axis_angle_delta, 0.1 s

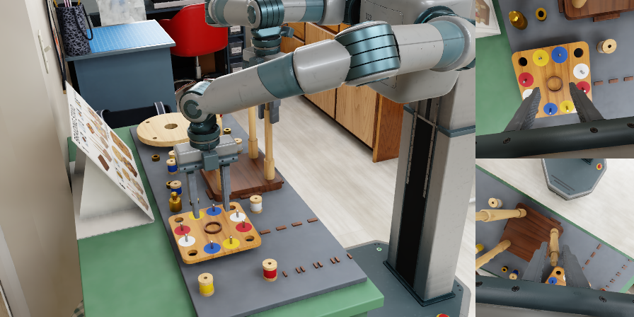R 496 93 223, 0 0 -100, -38 93 0, 31. L 704 261 99, 0 0 -100, -100 0 0, 60. Base. Camera 917 1204 749, -25 -84 -48, -95 31 -5

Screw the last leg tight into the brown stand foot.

right position: 0.0 0.0 0.0; rotation: 0.00 0.00 1.00 37.5
left position: 0.0 0.0 0.0
base: 0.0 0.0 0.0
